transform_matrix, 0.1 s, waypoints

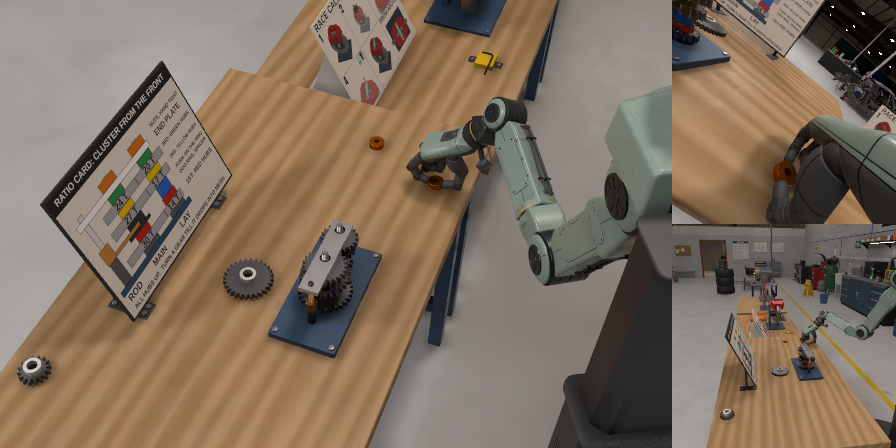R 647 161 6, 0 0 -100, 48 88 0, 16, tips 23 32 128, 24 81 131, 8 53 77, -13 50 69. Base. Camera -743 547 1464, 66 -8 -75, -11 -99 0
matrix: -0.877 0.480 0.003 0.647 0.480 0.877 -0.001 0.161 -0.004 0.000 -1.000 0.006; gripper: 0.016; thumb: 0.023 0.032 0.128; index: 0.024 0.081 0.131; middle: 0.008 0.053 0.077; ring: -0.013 0.050 0.069
base: 0.000 0.000 0.000

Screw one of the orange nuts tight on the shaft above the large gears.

matrix: -0.877 0.480 0.003 0.647 0.480 0.877 -0.002 0.160 -0.004 0.000 -1.000 0.020; gripper: 0.002; thumb: 0.022 0.039 0.126; index: 0.024 0.073 0.128; middle: 0.008 0.054 0.075; ring: -0.013 0.051 0.068
base: -0.001 0.000 0.000
